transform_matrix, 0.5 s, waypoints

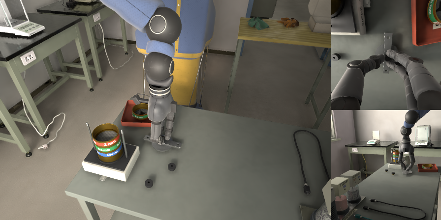R 790 127 42, 0 1 -100, -100 9 1, 2, tips 0 -13 176, 15 11 178, -15 13 178. Base. Camera 1289 267 580, -75 -19 -63, -24 97 -1
matrix: -0.095 -0.995 -0.005 0.790 -0.995 0.095 0.006 0.127 -0.005 0.006 -1.000 0.042; gripper: 0.002; thumb: 0.000 -0.013 0.176; index: 0.015 0.011 0.178; middle: -0.015 0.013 0.178
base: 0.000 0.000 0.000

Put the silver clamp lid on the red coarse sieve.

matrix: -0.081 -0.997 0.000 0.802 -0.997 0.081 0.000 0.112 0.000 0.000 -1.000 0.133; gripper: 0.000; thumb: 0.000 -0.003 0.171; index: 0.015 0.003 0.175; middle: -0.015 0.005 0.175
